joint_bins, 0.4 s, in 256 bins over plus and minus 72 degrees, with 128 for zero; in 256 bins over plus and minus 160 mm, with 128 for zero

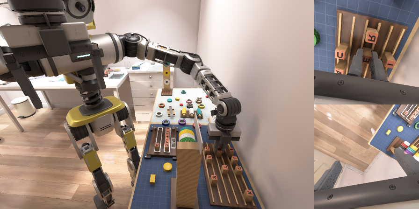R joints 123 34 -95 102 -60 98 -112, 387 -115 410, 0 0 -100, 0 100 0, 110. L joints 67 42 -86 65 79 -73 -21, 526 307 43, 1 0 -100, 72 70 0, 17. Torso joints 475. Base. Camera 708 -143 526, -69 52 -51, 63 78 -5

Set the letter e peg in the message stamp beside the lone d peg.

128 128 128 128 128 128 128 255 134 135 130 146 128 119 137 0 128 128 128 128
